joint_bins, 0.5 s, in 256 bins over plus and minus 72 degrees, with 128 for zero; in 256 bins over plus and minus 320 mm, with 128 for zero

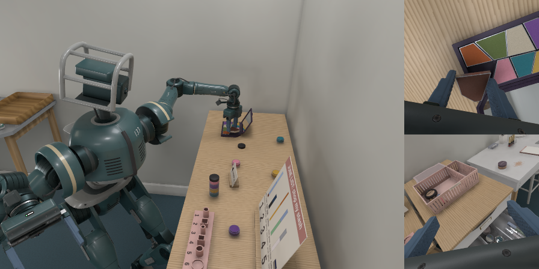R joints 3 64 48 141 -112 94 32, 377 -398 273, 88 -7 -46, -8 -100 0, 110. L joints 78 124 -85 89 -84 86 144, 132 683 53, -1 0 -100, 3 100 0, 50. Torso joints 254. Base. Camera 908 -534 831, -55 67 -50, 78 63 -1

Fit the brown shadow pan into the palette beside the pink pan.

128 128 128 128 128 128 128 255 129 127 123 123 128 124 133 108 128 128 128 128
